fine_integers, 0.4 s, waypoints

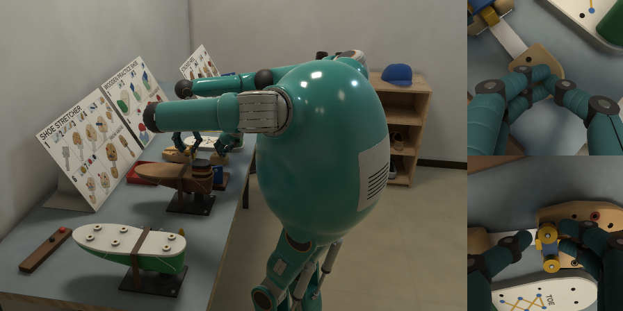R 492 73 61, -1 2 -100, 93 36 0, 26, tips 0 -22 145, 12 22 146, -12 21 146. L 376 -1 61, 55 -17 -82, -29 -96 0, 0, tips 0 6 145, 12 -3 146, -12 -2 145. Base. Camera -641 1038 834, 60 -64 -48, -73 -68 0
49197,7323,6082,-17661,-25766,-116,2633,0,-2192,14501,1151,2161,14620,-1152,2142,14630,37586,-104,6057,28852,-4350,9081,0,0,626,14480,1151,-294,14595,-1152,-191,14527,0,0,0

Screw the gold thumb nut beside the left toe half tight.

49310,7233,7907,-17655,-25781,-102,2648,0,-2259,14498,1152,2189,14599,-1151,2154,14625,37533,-85,5811,28871,-4358,9039,0,0,404,14386,1152,-103,14509,-1152,-138,14549,5,20,-3
